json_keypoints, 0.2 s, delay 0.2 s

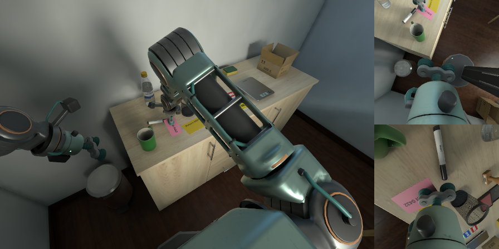R 648 -260 77, 32 -6 -94, 90 -29 33, 0. L 444 45 315, 12 -50 -86, -99 -12 -6, 40. Camera 116 -40 693, 56 -34 -76, -52 -86 0
{"right": {"points": [609.7, -252.3, 190.8, 639.2, -256.9, 74.2, 657.3, -262.6, 80.7]}, "left": {"points": [429.8, 105.4, 417.7, 414.2, 41.4, 313.1, 473.6, 48.8, 316.8]}}

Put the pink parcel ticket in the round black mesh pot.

{"right": {"points": [588.0, -264.7, 233.6, 647.9, -274.4, 129.6, 663.2, -280.4, 140.9]}, "left": {"points": [430.0, 105.1, 417.6, 414.4, 41.1, 312.9, 473.8, 48.5, 316.7]}}
